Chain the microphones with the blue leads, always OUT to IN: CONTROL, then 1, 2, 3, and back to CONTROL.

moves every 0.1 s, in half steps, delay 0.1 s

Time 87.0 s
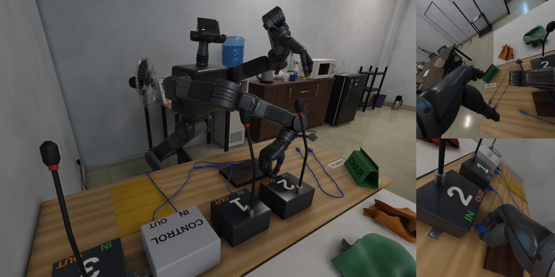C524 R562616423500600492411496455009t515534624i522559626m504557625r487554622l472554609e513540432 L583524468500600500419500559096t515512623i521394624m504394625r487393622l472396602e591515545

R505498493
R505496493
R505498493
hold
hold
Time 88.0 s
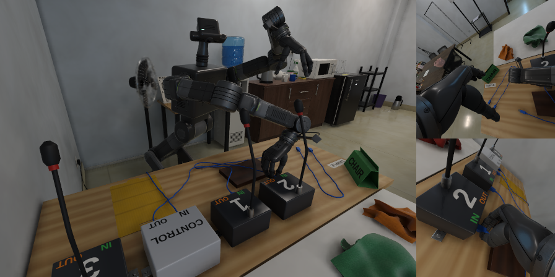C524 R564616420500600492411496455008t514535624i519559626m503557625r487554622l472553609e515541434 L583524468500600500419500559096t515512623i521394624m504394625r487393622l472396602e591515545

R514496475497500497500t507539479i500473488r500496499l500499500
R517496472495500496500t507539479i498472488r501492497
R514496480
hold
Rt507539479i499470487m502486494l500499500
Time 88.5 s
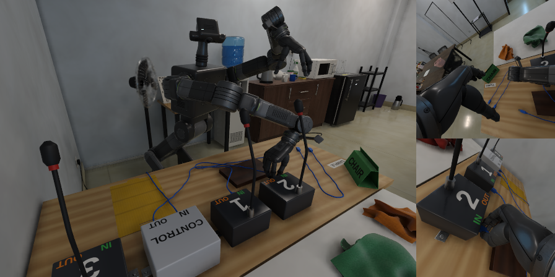C524 R565615419499600492411496455008t513536624i520560627m503558625r487554623l472552609e516542435 L582524468501600500419501559096t515512623i521394624m504394625r487393622l472396602e591515545

hold
hold
R508498486
R502498494497500497500
R499496502500500500500t507540478l501499500
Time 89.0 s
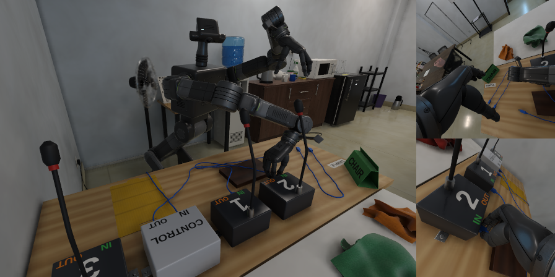C524 R565615419499600492411496455008t513536624i521560627m503558626r487554623l472551609e516542435 L582524468500600500419500559096t515512623i521394624m504394625r487393622l472396602e591515545

R497496507
R497496507
hold
hold
hold
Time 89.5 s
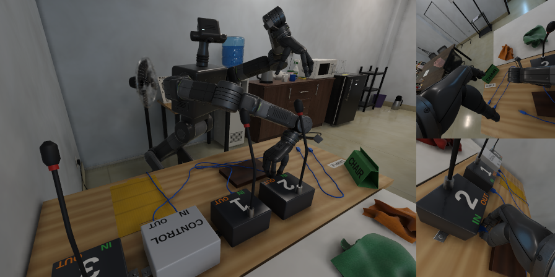C524 R564615420499600492411495455008t515536624i522559627m504557625r487553622l473550609e516541434 L583524467500600500419500559096t515512623i521394624m504394625r487393622l472396602e591515545

hold
hold
hold
hold
R498498506
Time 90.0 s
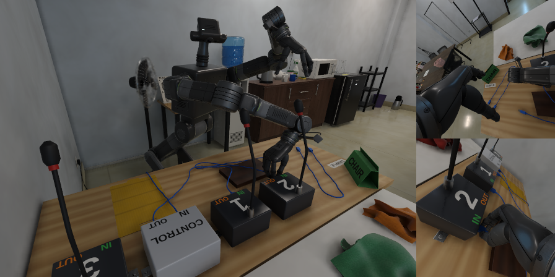C524 R564615420499600492411496455007t515536624i522559627m504557625r487553622l473550609e515541434 L583524467500600500419500559096t515512623i521394624m504394625r487393622l472396602e591515545

hold
hold
hold
hold
hold
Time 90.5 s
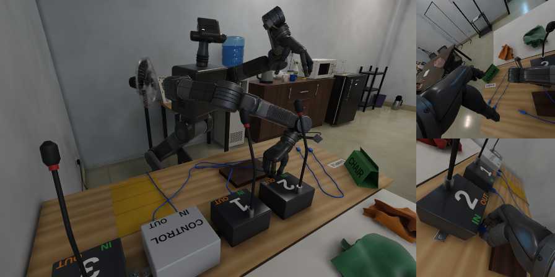C524 R564615420499600492411496455007t515536624i522559627m504557625r487553622l473550609e515541434 L583524468500600500419500559096t515512623i521394624m504394625r487393622l472396602e591515545

hold
hold
hold
hold
hold
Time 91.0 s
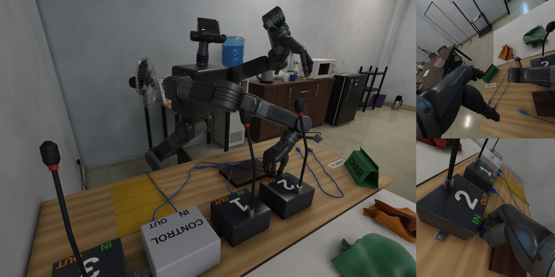C524 R564615420499600492411496455007t515535624i522559627m504557625r487553622l473550609e515541434 L583524468500600500419500559096t515512623i521394624m504394625r487393622l472396602e591515545

hold
hold
hold
hold
hold
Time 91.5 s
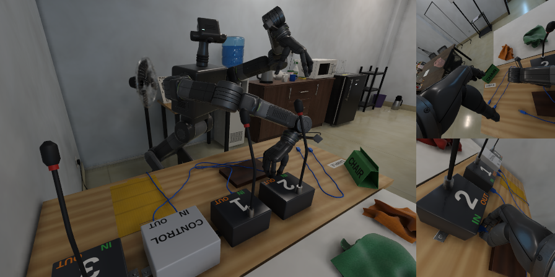C524 R564615420499600492411496455007t515535624i522559627m504557625r487553622l473550609e515541434 L583524468500600500419500559096t515512623i521394624m504394625r487393622l472396602e591515545

hold
hold
hold
hold
hold
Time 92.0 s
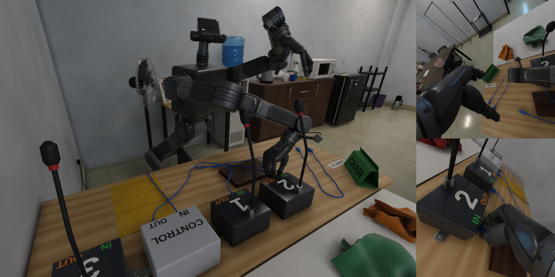C524 R564615420499600492411496455007t515535624i522559627m504557625r487552622l473550609e515541434 L583524468500600500419500559096t515512623i521394624m504394625r487393622l472396602e591515545

hold
hold
hold
hold
hold
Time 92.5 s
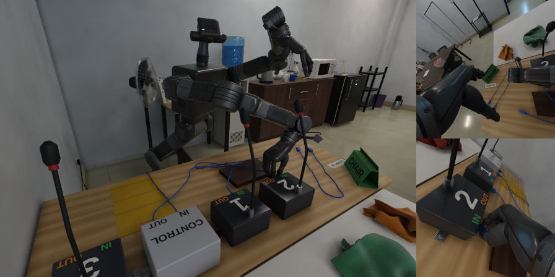C524 R564615420499600492411496455007t515535624i522559627m504557625r487552622l473550609e515541434 L583524468500600500419500559096t515512623i521394624m504394625r487393622l472396602e591515545

hold
hold
hold
hold
hold
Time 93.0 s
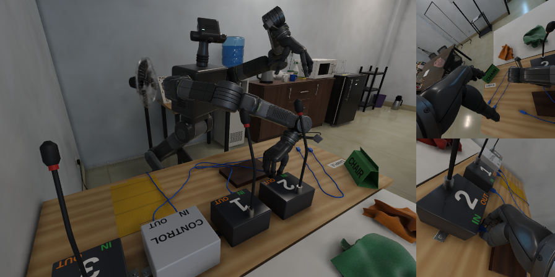C524 R564615420499600492411496455007t515535624i522559627m504557625r487552622l473550609e515541434 L583524468500600500419500559096t515512623i521394624m504394625r487393622l472396602e591515545

hold
hold
hold
hold
hold
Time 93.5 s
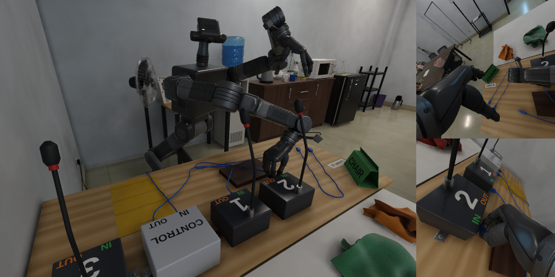C524 R564615420499600492411496455007t515535624i522559627m504557625r487552622l473550609e515541434 L583524468500600500419500559096t515512623i521394624m504394625r487393622l472396602e591515545

hold
hold
hold
Rt505541479m501487494r501493497
R499498504t504536483i498475489m501490495r501496498l499502501
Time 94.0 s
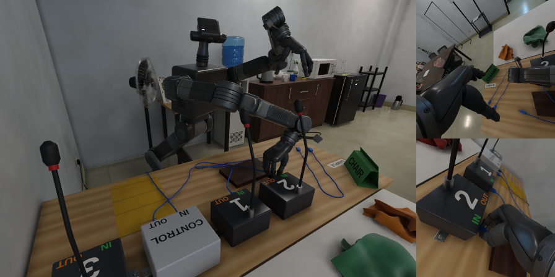C524 R564615420499600492411496455007t515535624i522559627m504556625r487552622l473550609e515541434 L583524468500600500419500559096t515512623i521394624m504394625r487393622l472396602e591515545

Rt502517493i499490495m500500498r500505499l498509501
Rt500496499i500507499m500509499r500511499l499516501
R499496504t500490500i500510499m500512500r500515500l500517500
Rt500488501i500508499m500511501r501513500l501511499
R499492504m500505501r500507500l501506499
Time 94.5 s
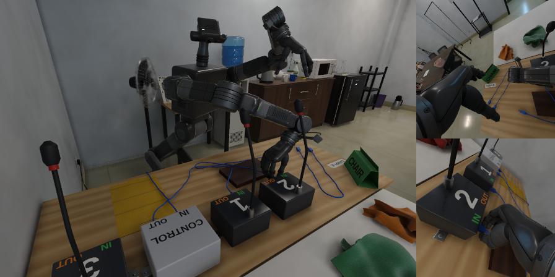C524 R564615420499600492411496455023t515529624i521567626m504567625r487566622l472568610e515541434 L583524468500600500419500559096t515512623i521394624m504394625r487393622l472396602e591515545

R493480512t500497500i500501499m500501500r500502500
R489464524500498500500
R484454537500488500500t500501500i500499500
R482456547500478500500
R481464555500468500500
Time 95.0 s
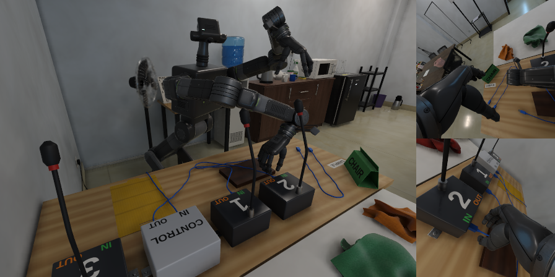C524 R562609425500600492413496451030t515524624i521569625m504569625r487570622l472571609e513537433 L583524468500600500419500559096t515512623i521394624m504394625r487393622l472396602e591515545

R484468563501462498500e489452500
R490476569501458498500e498442512
R494480571501458498500
R498486572502458501500
R502492572502458501500
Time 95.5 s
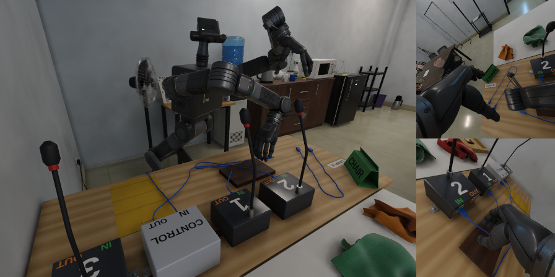C524 R560603440504600493433497426029t515525625i521569625m504569625r487570622l472571609e511525433 L583524468500600500419500559096t515512623i521394624m504394625r487393622l472396602e591515545

R507498571501458498500
R511502571501458498500
R516504569501458498500
R520508570503458499500
R522514566503458499500e526516521
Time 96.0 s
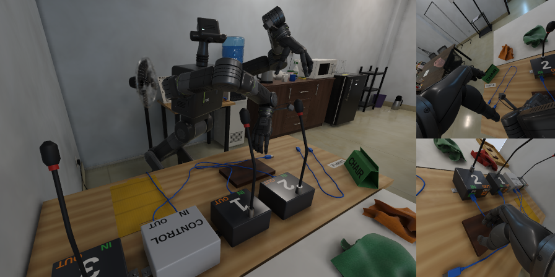C524 R563604458507600496466498406029t515525625i521569625m504569625r487570622l472571609e516523438 L583524468500600500419500559096t515512623i521394624m504394625r487393622l472396602e591515545

R522520564501458498500
R525526559501458498500
R525532557501458498500
R524538550502458501500
R520544544502460501500
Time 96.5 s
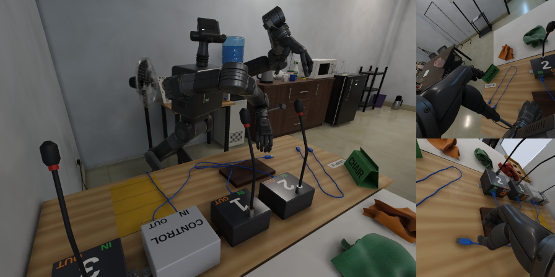C524 R569610471508600499497499400029t515525625i521569625m504569625r487570622l472571609e521526443 L583524468500600500419500559096t515512623i521394624m504394625r487393622l472396602e591515545

R514540531503468499500
R507534522501474498500e506530500
R503518510e500524494
R499508504e500514496
hold
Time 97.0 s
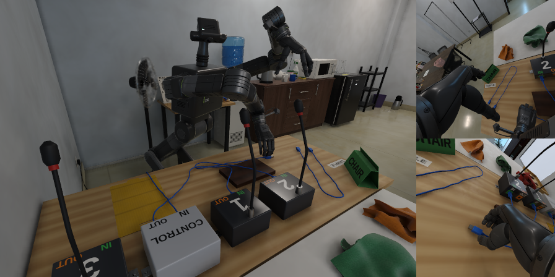C524 R572618477508600501519500402029t515525625i521569625m504569625r487570622l472571609e524532445 L583524468500600500419500559096t515512623i521394624m504394625r487393622l472396602e591515545

hold
hold
hold
hold
R496498499
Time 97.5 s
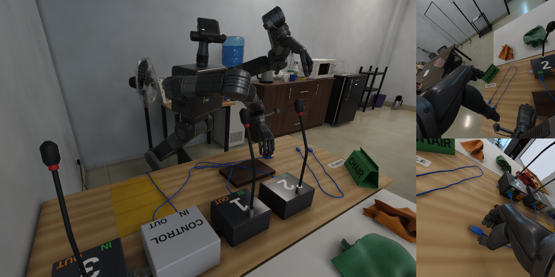C524 R572618477508600501518500402029t515525625i521569625m504569625r487570622l472571609e524533445 L583524468500600500419500559096t515512623i521394624m504394625r487393622l472396602e591515545

hold
hold
hold
hold
hold
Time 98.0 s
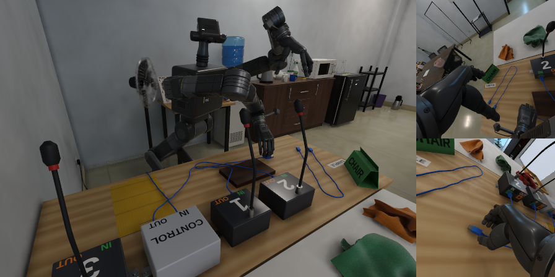C524 R571618476508600501518500402029t515525625i521569625m504569625r487570622l472571609e524533445 L583524468500600500419500559096t515512623i521394624m504394625r487393622l472396602e591515545

hold
hold
hold
hold
hold
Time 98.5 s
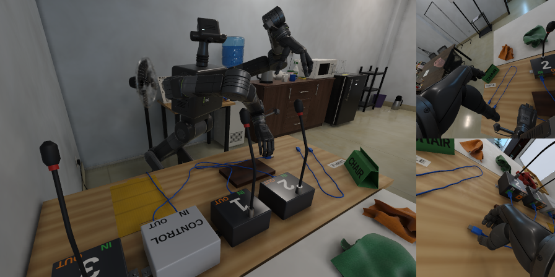C524 R571618476508600501518500402029t515525625i521569625m504569625r487570622l472571609e524533445 L583524468500600500419500559096t515512623i521394624m504394625r487393622l472396602e591515545

hold
hold
hold
R499514502
R501526503t500503500i500498500m500497500r500497500l500497500e504532500
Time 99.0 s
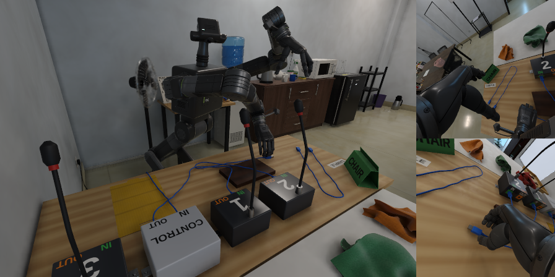C524 R571619476508600501518500402029t515525625i521569625m504569625r487570622l472571609e524533445 L583524468500600500419500559096t515512623i521394624m504394625r487393622l472396602e591515545

R499532502t500505500i500496500m500495500r500495500l500495500e503538497
R499524502t500505500i500495500m500495500r500495500l500495500
R497514501t500505500i500495500m500495500r500495500l500495500
R499504502t500504500i500495500m500495500r500495500l500495500
Rt499505500i500495500m500496500r500495500l500495500
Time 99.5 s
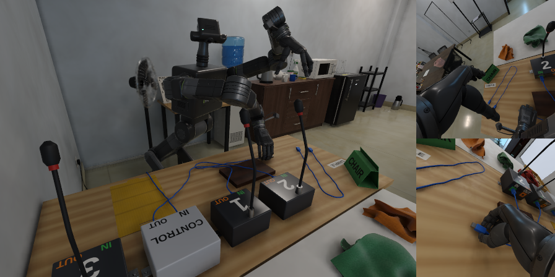C524 R571624476508600501518500402017t516531625i521562625m504563625r487563622l472565609e525538444 L583524468500600500419500559096t515512623i521394624m504394625r487393622l472396602e591515545

Rt499505500i500495500m500495500r500495500l500495500
Rt500500499i500500499m500495501r500495500l500495500
Rt500499499i500500499m500495500r500494500l500495500
Rt501510497i500494498m500500499r500496500
Rt501518495i499490498m500499498
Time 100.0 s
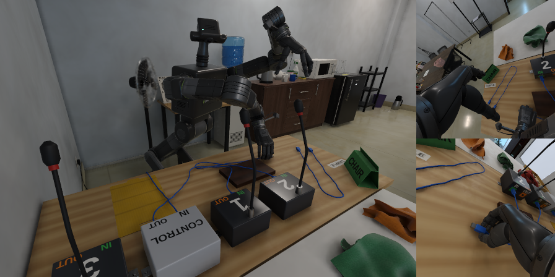C524 R572624476508600501518500402012t515531624i521560625m504557626r487555622l472557609e525538445 L583524468500600500419500559096t515512623i521394624m504394625r487393622l472396602e591515545

Rt502524493i499488497m500497498
Ri499488496
Rt502521492
Rt502521492i499487495m501496498r500498499l501499500
hold
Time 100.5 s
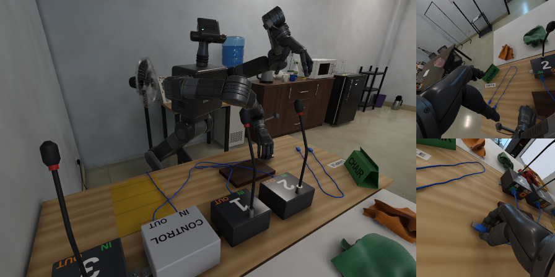C524 R572624477508600501518500402009t515535624i521560626m504558625r487554622l472555609e525538445 L583524468500600500419500559096t515512623i521394624m504394625r487393622l472396602e591515545

hold
hold
R493482495500502500500
R485460490500506500500
R466440472500518500500
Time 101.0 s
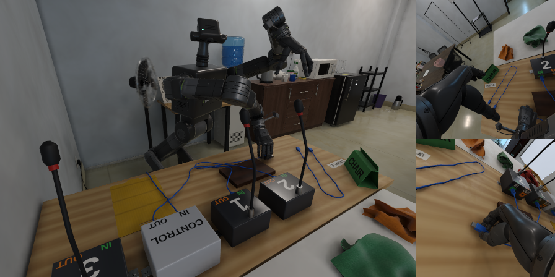C524 R571622476508600501518500402009t515535624i521560626m504558625r487554622l473555609e525538444 L583524468500600500419500559096t515512623i521394624m504394625r487393622l472396602e591515545

R444434455500530500500
R426442437500538500500
R417454427498540499500
R411466421497542501500
R409476418499540502500
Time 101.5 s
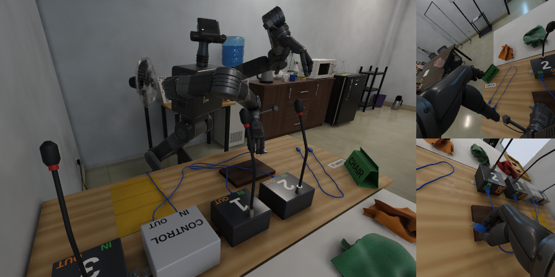C524 R556610463509600499491499400009t515535624i521561626m504558625r487554622l473555609e514530434 L583524468500600500419500559096t515512623i521394624m504394625r487393622l472396602e591515545

R411484419499540502500
R411488419499540502500e414492452
R412492417497542501500e411492457
R413494415499542502500
R413498413499540502500
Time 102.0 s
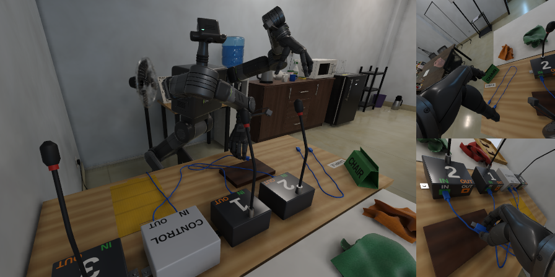C524 R533607441507600495456499410009t515535624i521561626m504558625r487554622l473555609e489527420 L583524468500600500419500559096t515512623i521394624m504394625r487393622l472396602e591515545

R416500412499540502500
R417504410497540503500
R419508409497542503500
R422510408499542502500e412514490
R426512407499540502500e414514495
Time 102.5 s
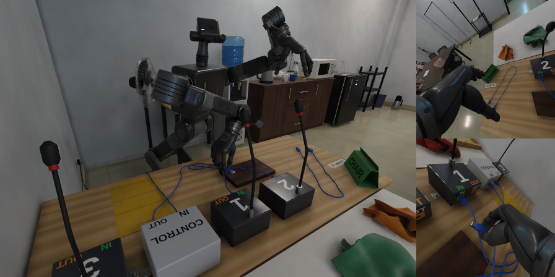C524 R515608421504600493431498428009t515535624i521561626m504558625r487554622l473555609e469530414 L583524467500600500419500559096t515512623i521394624m504394625r487393622l472396602e591515545

R433516406499540502500e432516498
R442518405497538501500e451518500
R457526413497530501500e472516500
R476520424497518501500e487514499
R492518443e503508499
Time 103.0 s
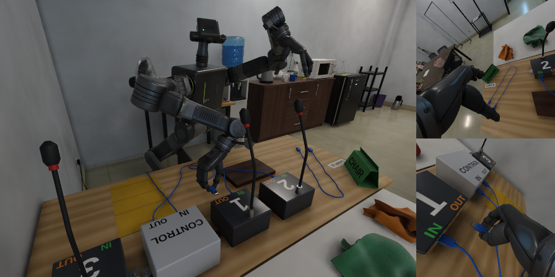C524 R501614397501600492412497452009t515535624i521561626m504558625r487554622l473555609e453534414 L583524467500600500419500559096t515512623i521394624m504394625r487393622l472396602e591515545

R502516462500502500500
R505506481
hold
hold
hold
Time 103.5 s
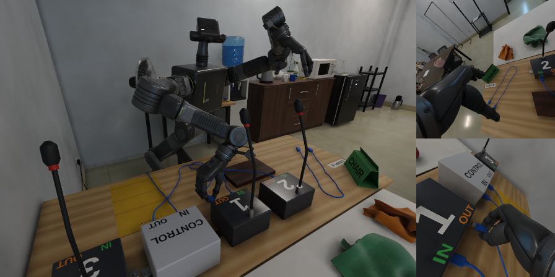C524 R501616391501600493412497453009t515535624i521561626m504558625r487554622l473555609e454535414 L583524468500600500419500559096t515512623i521394624m504394625r487393622l472396602e591515545

hold
hold
R502496505
hold
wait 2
R503496497497500501500
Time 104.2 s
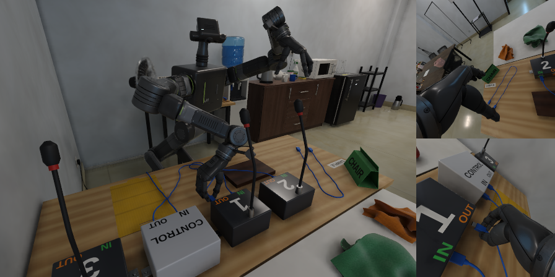C524 R501616391501600492412497453009t515535624i521561626m504558625r487554622l473555609e454535414 L583524468500600500419500559096t515512623i521394624m504394625r487393622l472396602e591515545

R507496492
R511496489497498501500
R508496490
R505496493
R505496493
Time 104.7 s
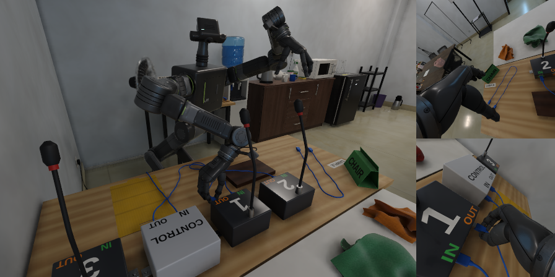C524 R503616389500600491412496452009t515535624i521561626m504558625r487554622l473555609e456535413 L583524468500600500419500559096t515512623i521394624m504394625r487393622l472396602e591515545

R505496493
R505496493
hold
hold
R503498499
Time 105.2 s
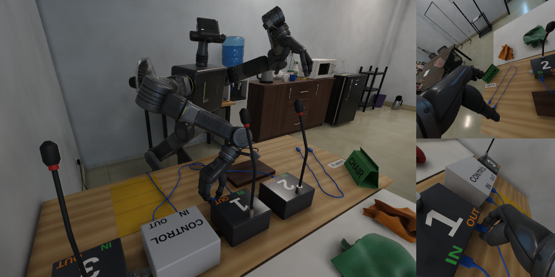C524 R504616388500600491412496452009t515535624i521561626m504558625r487554622l473555609e457535413 L583524468500600500419500559096t515512623i521394624m504394625r487393622l472396602e591515545

hold
hold
R506496496t504531486i499481493m500492497
R510496491497500497500t506539479i499476490m500490496
R513496488t506540478i499475489m501489495
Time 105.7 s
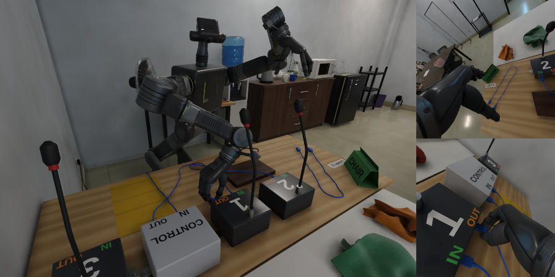C524 R504616387500600491412496452008t515536624i520561626m504558625r487554622l473555609e457535413 L583524468500600500419500559096t515512623i521394624m504394625r487393622l472396602e591515545

R511496487
R517494485497498497500
R520494482
R523494479495498496500i496474489r501493497
R522494481495498496500
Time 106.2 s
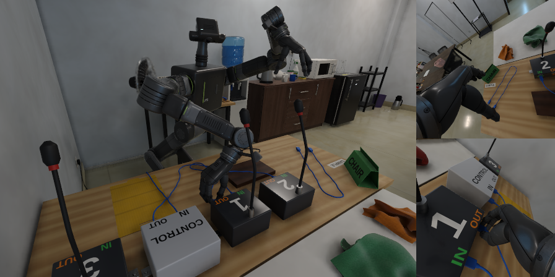C524 R505616386500600491412496452008t514537624i524561626m504559625r487555622l473555609e458535413 L582524468501600500419500559096t515512623i521394624m504394625r487393622l472396602e591515545

hold
hold
hold
hold
R513496488497498497500
R506496496
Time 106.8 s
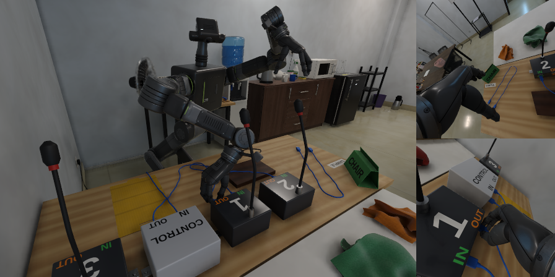C524 R505616386500600491412496452008t514538624i521562626m503559625r487554622l473555609e459535413 L582524468501600500419501559096t515512623i521394624m504394625r487393622l472396602e591515545

R501496503498500499500
R497496507500500500500
R497496507
R497496507
hold
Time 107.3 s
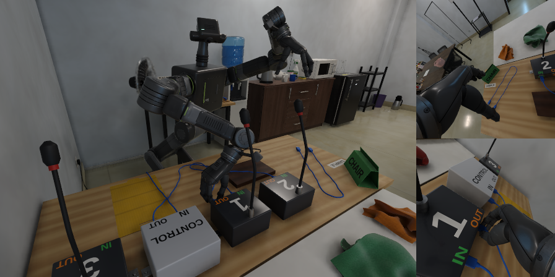C524 R505616386500600491412496452008t515537624i521562626m504559625r487554622l473555609e458535413 L583524467500600500419500559096t515512623i521394624m504394625r487393622l472396602e591515545

hold
hold
R499498504t504535482i498476490m500490496r501497498l499501500
Rt502518492i499488495m500498498r501505500l499507501
Rt500496499i501502498m500507500r501510500l499511500
R499496504t499488500i502507499m500510500r500514500l500513500
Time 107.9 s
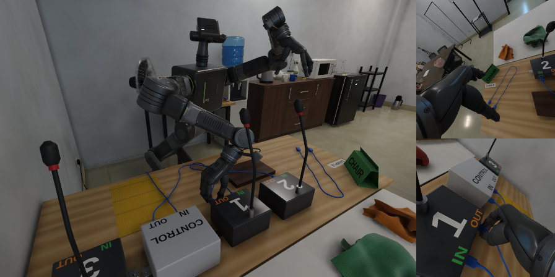C524 R505616386501600490412496452008t516537624i518562626m504559625r487555621l472557609e458535413 L583524468500600500419500559096t515512623i521394624m504394625r487393622l472396602e591515545

Rt499486501i501507500m500510501r500512500l501510500
R499492504t499490501m500505500l501506500
R496480511t500497500i501501500m500501500r500502500
R490462520
R480442535t500501500
